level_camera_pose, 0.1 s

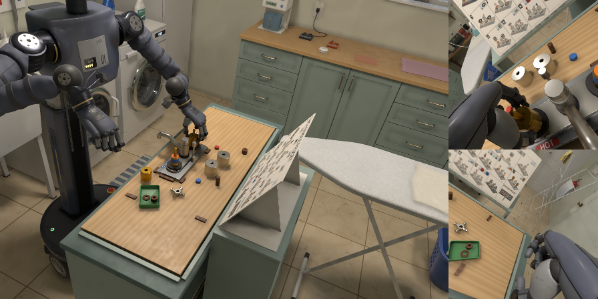R -262 650 849, 0 100 0, 88 0 -48, 21, tips 16 22 107, 17 71 108, 6 44 74, -10 40 66, -22 38 59. L -22 838 1232, 0 100 0, -93 0 36, 37, tips 15 -19 125, 24 -71 126, 6 -71 126, -10 -40 66, -21 -39 60. Base. Camera 1774, 7 58 81, 99 -12 0
R435663462500600500588500452021t500500500i500500500m500500500r500500500l500500500 L494710558500600500407500536037t500500500i500500500m500500500r500500500l500500500 B500500500

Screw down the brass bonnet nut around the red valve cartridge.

Rl501500499 L494710558500600500407500536021t500489498i499505499m500506498r500500499l500500499
